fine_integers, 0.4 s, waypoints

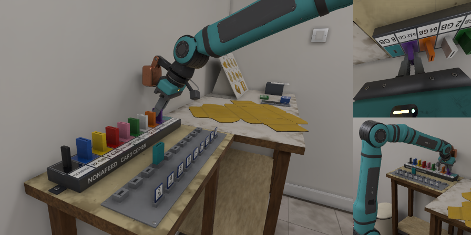R 775 -133 63, 50 1 -87, -1 100 0, 11. Camera 415 482 258, 41 -87 -29, -90 -44 4
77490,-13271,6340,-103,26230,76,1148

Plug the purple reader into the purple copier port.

77466,-13276,5614,-103,26236,48,47
